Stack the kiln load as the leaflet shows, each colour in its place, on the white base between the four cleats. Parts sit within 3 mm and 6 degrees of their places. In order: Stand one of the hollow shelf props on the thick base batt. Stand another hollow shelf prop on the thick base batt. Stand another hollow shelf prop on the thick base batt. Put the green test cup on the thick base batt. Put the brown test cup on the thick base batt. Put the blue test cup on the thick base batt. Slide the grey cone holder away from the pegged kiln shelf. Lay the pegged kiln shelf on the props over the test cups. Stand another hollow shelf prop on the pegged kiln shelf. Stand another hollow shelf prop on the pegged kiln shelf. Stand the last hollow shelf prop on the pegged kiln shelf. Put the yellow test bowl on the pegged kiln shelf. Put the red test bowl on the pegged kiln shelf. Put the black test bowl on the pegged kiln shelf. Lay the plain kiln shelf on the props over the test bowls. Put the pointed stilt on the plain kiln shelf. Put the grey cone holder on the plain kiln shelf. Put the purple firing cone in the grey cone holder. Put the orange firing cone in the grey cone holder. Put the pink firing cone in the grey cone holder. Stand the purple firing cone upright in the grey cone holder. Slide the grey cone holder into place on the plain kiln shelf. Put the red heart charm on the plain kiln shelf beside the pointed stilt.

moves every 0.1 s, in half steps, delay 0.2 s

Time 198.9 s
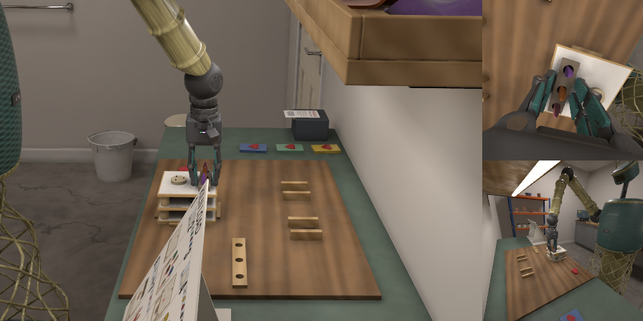C522 R481638568500600501400500499038e422486521

R500480500
R502458501
R509442502500500502500e474482477
R523442503499500504500e485494473
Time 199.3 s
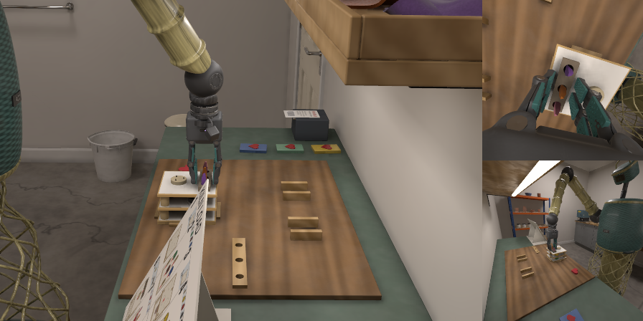C522 R481634568500600501400500499038e420484520

R556466501498500511500e518524481
R581498502499498515500e550552494
R573534503499498513500e561562506
R548556503498498509500e554558512
